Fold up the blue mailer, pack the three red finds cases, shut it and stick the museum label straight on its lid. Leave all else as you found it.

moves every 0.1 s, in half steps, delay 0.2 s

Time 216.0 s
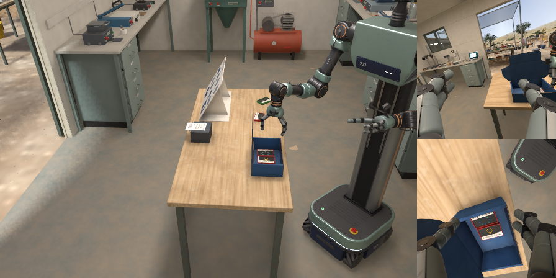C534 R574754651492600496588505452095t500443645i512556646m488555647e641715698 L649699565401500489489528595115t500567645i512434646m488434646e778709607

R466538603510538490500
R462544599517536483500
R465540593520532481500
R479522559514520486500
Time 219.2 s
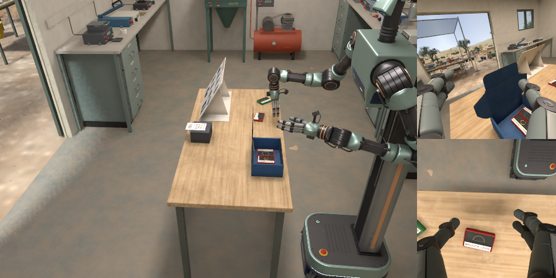C534 R592765721510599505496505400095t500443645i512556646m488555647e663708700 L575699578419500559556528578115t500567645i512434646m488434646e699709522

hold
hold
hold
hold
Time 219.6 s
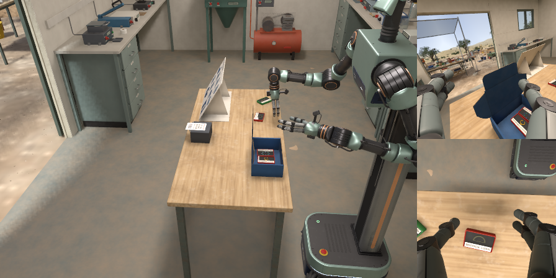C534 R591765721510599505497505400095t500443645i512556646m488555647e663708700 L575699578419500558556528578115t500567645i512434646m488434646e699709523

hold
hold
R467484517500516516500t500493500i500507500m500508500
R433468535501530530500t500490500i500510500m500511500
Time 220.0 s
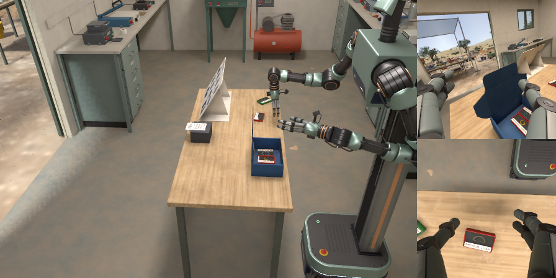C534 R591765721509599505495505400095t500443645i512556646m488555647e663708700 L576699578419500558556528578115t500567645i512434646m488434646e699709523

R422458544500534534500
R431460539498532533500
R458472524499522521500i500502500
hold
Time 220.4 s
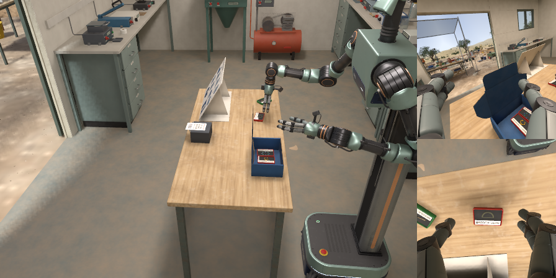C534 R575757730488599505472501404115t500433645i512565647m488565647e659704705 L575699578419500559556528578115t500567645i512434646m488434646e699709523

hold
hold
hold
hold
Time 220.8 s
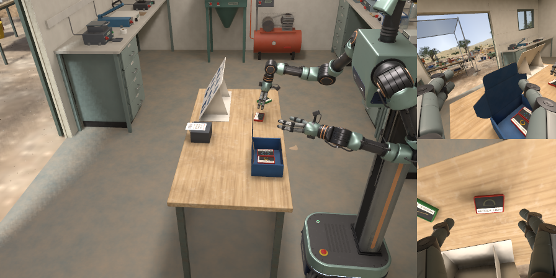C534 R574756731485599505469500405116t500433645i512566647m488566647e659703706 L575699578419500559556528578115t500567645i512434646m488434646e699709523

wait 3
R492530496500498500500
R485562497500496500500
R485564497
R487552497
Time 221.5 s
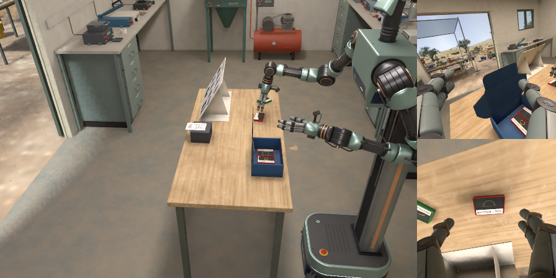C534 R572765730486599505470500404116t500433645i512566647m488566647e656704703 L576699578419500558556528578115t500567645i512434646m488434646e699709523

R495538497
R499530498
R502526499500498500500
R502526499
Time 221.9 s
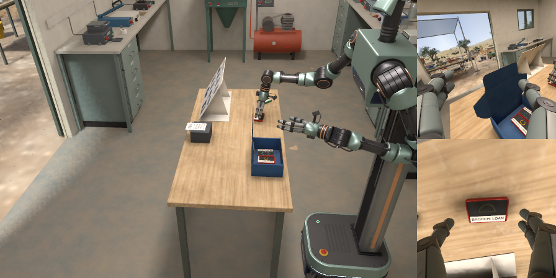C534 R570773730485599505470500404116t500433645i512566647m488566647e652705699 L575699578419500558556528578115t500567645i512434646m488434646e699709523

R502528499
R502526499
R502514499
R502502499
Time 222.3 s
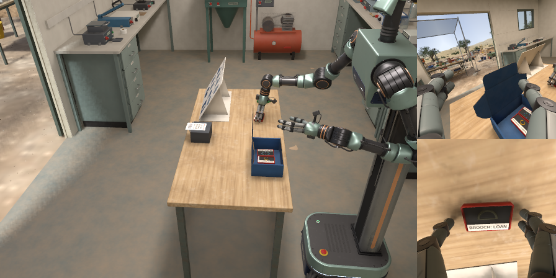C534 R570780730486599504471500404116t500433645i512566647m488566647e650705698 L575699578419500558556528578115t500567645i512434646m488434646e699709523

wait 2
Rt500506500i500495500m500496500
hold
Ri500495500m500496500
Rt500503500i500495500m500496500
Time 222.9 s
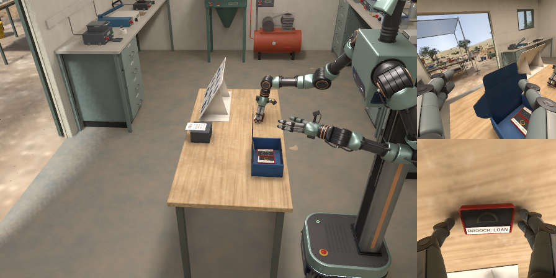C534 R570780730486599505471500404109t500437645i512562647m488563647e650705698 L575699578419500558556528578115t500567645i512434646m488434646e699709523

Ri500495500m500496500
Ri500495500m500496500
Rt500502500i500495500m500496500
Rt500503500i500494500m500496500
Rt500503500i500494500m500496500
Rt500503500i500494500m500496500
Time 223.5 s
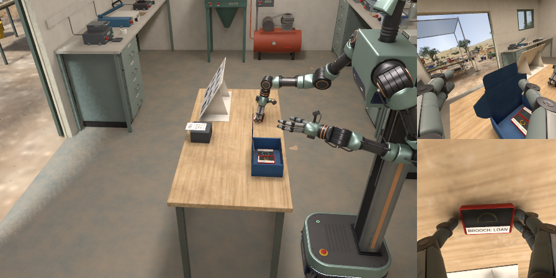C534 R570780730486599504471500404099t500441645i512556646m488557647e650705698 L575699578419500558556528578115t500567645i512434646m488434646e699709523

Rt500503500i500494500m500496500
Rt500504500i500494500m500495500
Rt500504500i500494500m500495500
Rt500499500i500499500m500495500
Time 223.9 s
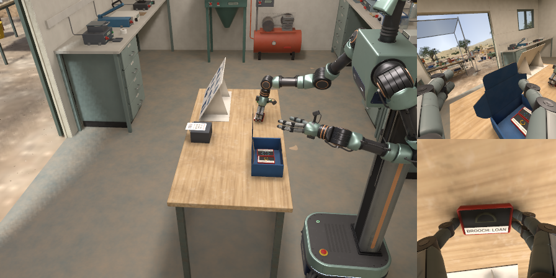C534 R570780730486599504471500404089t500445645i512550646m488552647e650705698 L575699578419500558556528578115t500567645i512434646m488434646e699709523

Rm500495500
Rt500505501i500495501m500497500
Rt500513500i500491500m500495500
Rt500518500i500488500m500492500
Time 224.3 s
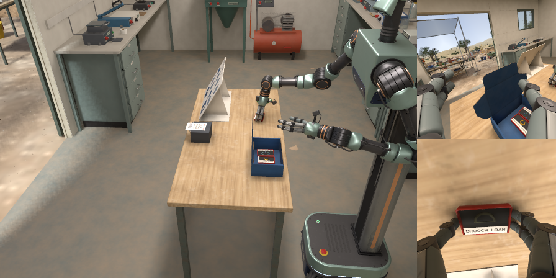C534 R570780730486599504471500404089t500443645i512549646m488549647e650705698 L575699578419500558556528578115t500567645i512434646m488434646e699709523

Rt500516500m500491500
Rt500516500i500486500m500488500
hold
hold
R502480499
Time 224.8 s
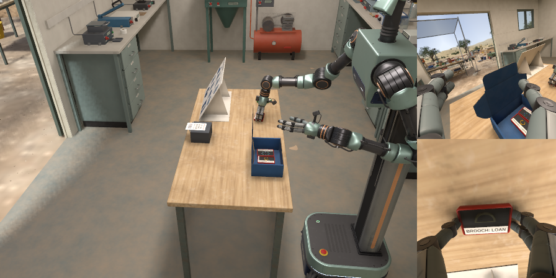C534 R570780730486599504471500404085t500447645i512548646m488549647e650705698 L575699578419500558556528578115t500567645i512434646m488434646e699709523

R503460500
R506442501500496500500
R513434497500488497500
R527452496504470492500
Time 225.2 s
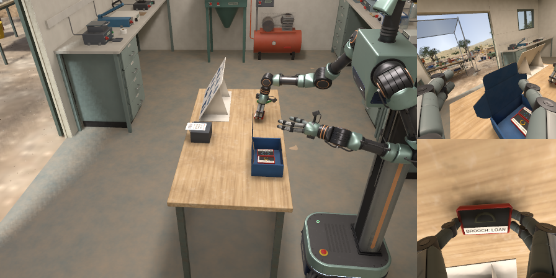C534 R570773730485599504472500404085t500446645i512548646m488548647e653705700 L575699578419500559556528578115t500567645i512434646m488434646e699709523

R539478491505452488500
R548490492503444485500
R548490492502444483500
R548488489500444484500
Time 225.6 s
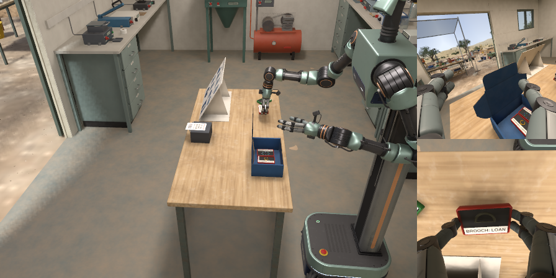C534 R578766729492600504504504400085t500446645i512548646m488548647e658705703 L575699578419500559556528578115t500567645i512434646m488434646e699709523

R548486489501444486500
R548486489499444486500
R548486489497444484500
R548484489497444484500
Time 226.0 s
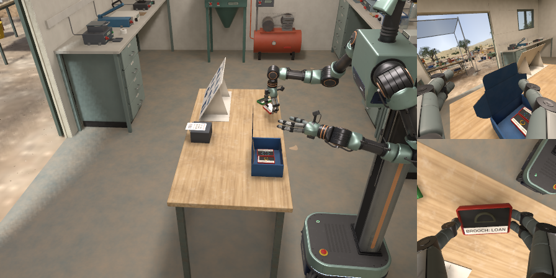C534 R589764727502600503545501411085t500446645i512548646m488548647e664705705 L575699578419500559556528578115t500567645i512434646m488434646e699709523

R545486489496450485500
R528490493498470491500
hold
R502498499499498498500
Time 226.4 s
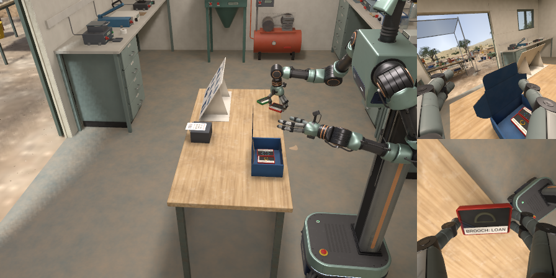C534 R597762725511599503573494432085t500446645i512548646m488548647e668705706 L576699578419500559556528578115t500567645i512434646m488434646e699709523

hold
hold
B499501501
B496506510
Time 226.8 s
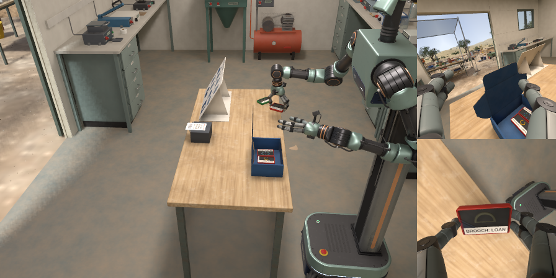C534 R597762725512599503573493433085t500446645i512548646m488548647e668705706 L575699578419500558556528578115t500567645i512434646m488434646e699709523

B489514526
B481524542
B475531555
B472535561
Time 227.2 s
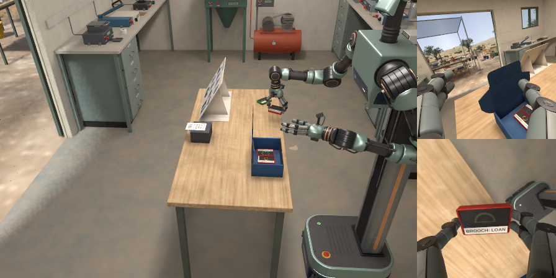C534 R591763713512599503578492438085t500446645i512548646m488548647e664705698 L580699565415501552550529582115t500567645i512434646m488434646e709709517

B471536563
B474532556
B479526547
B486516531
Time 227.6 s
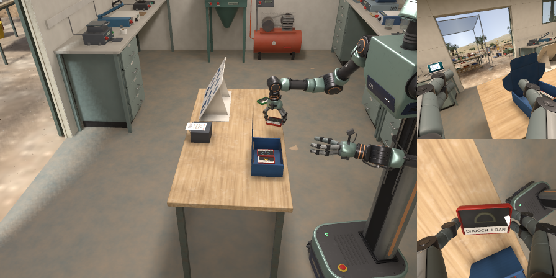C534 R584761671511599506589493455085t500446645i512548646m488548647e657705675 L603699523406500534533528590115t500567645i512434646m488434646e734709506

B494507514
hold
hold
hold
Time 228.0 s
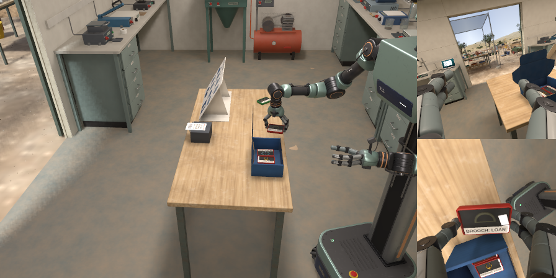C534 R583761664510599506591493459085t500446645i512548646m488548647e655705668 L608699517405500530529528591115t500567645i512434646m488434646e742709504

hold
hold
hold
hold
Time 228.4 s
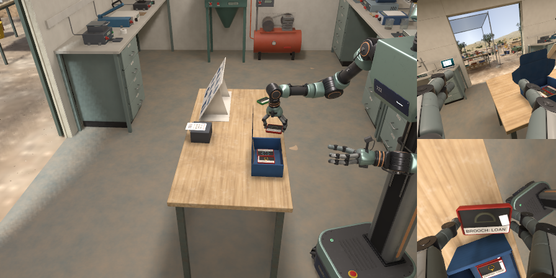C534 R582762665510599506591493459085t500446645i512548646m488548647e655705669 L607699518405500530529528591115t500567645i512434646m488434646e742709504

hold
hold
R492470468489488506500
R484446433479474512500
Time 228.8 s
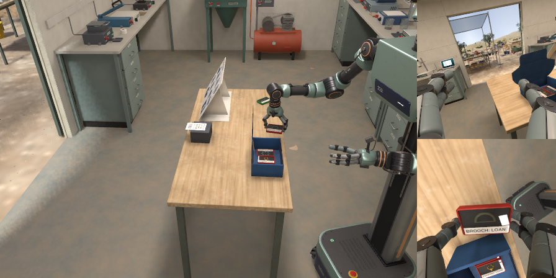C534 R582762665511599506591493459085t500446645i512548646m488548647e655705669 L607699518405500530529528591115t500567645i512434646m488434646e742709504

R481450414478472518500
R480468410480476519500
R472478406482476512500
R466484411485478504500
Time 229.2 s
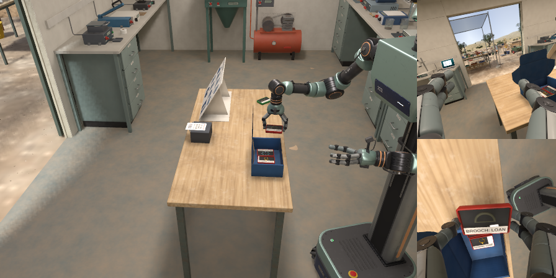C534 R578753648499600492597499477085t500446645i512548646m488548647e656707666 L607699518405500530529528591115t500567645i512434646m488434646e742709504

R477490444490486500500
hold
hold
hold
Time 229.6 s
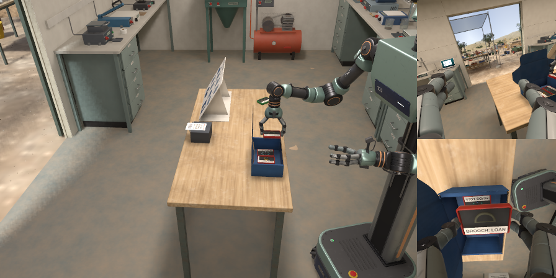C534 R572751635498599484599500488085t500446645i512548646m488548647e650709657 L607699517405500530529528591115t500567645i512434646m488434646e742709504

hold
hold
hold
hold
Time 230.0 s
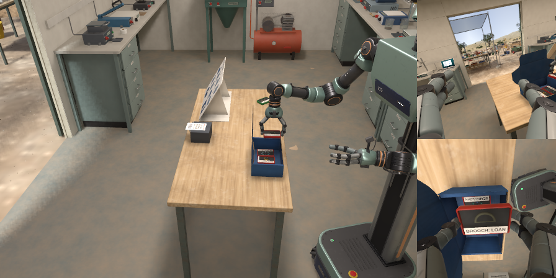C534 R573751635498599484599500488085t500446645i512548646m488548647e651709657 L607699518405500530529528591115t500567645i512434646m488434646e742709504

hold
R503498500
hold
R499498493
R493502459
R486504423
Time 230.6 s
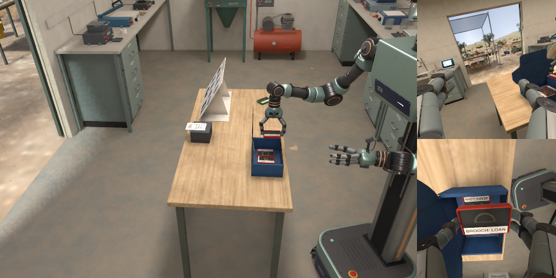C534 R572751635498599484599500488085t500446645i512548646m488548647e650709657 L607699518405500530529528591115t500567645i512434646m488434646e742709504

R482504406
R481504404
R483506410
R484506415
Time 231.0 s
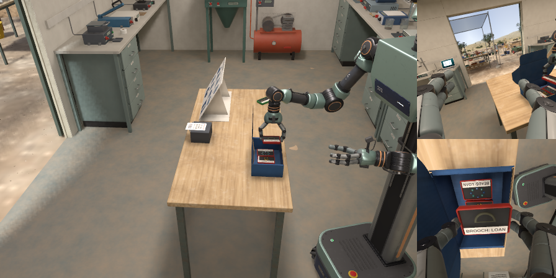C534 R568752616498599484599500488085t500446645i512548646m488548647e646712638 L607699518405500530529528591115t500567645i512434646m488434646e742709504

R483510429
R480518447
R480534472
R484550493
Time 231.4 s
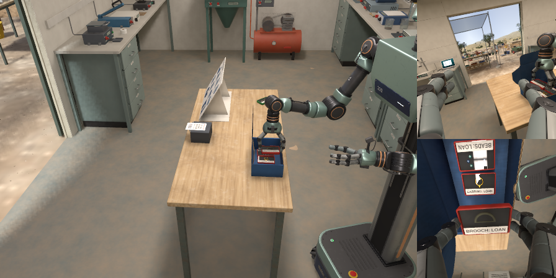C534 R564755600499599484599500488085t500446645i512548646m488548647e642711623 L607699518405500530529528591115t500567645i512434646m488434646e742709504

R493562504
R500566503
R503556503
R503540500
